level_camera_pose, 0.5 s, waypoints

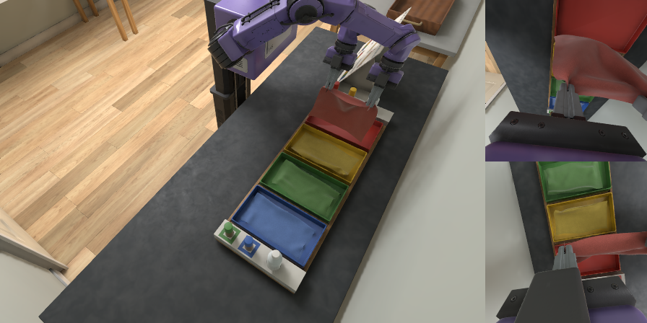R 425 721 727, -20 94 -28, -82 -1 57, 2. L 298 717 815, -20 94 -28, 82 0 -57, 2. Base. Camera 1800, -2 83 56, 100 3 0
R606680432480594472418499557002 L575679454480594472582500443002 B500500500

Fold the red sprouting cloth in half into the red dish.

R606680432480594472418499557000 L574679454480594472582500443000
